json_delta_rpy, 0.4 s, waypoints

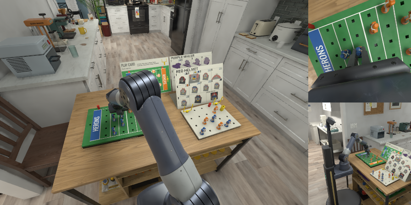R 625 207 89, 35 0 -94, -1 -100 -1, 14. Base. Head -14 44. Camera 21 134 726, 70 -18 -69, -25 -97 0

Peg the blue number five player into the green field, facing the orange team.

{"arm": {"position": {"x": -0.6, "y": 0.1, "z": -12.4}, "grip": 0.00}}
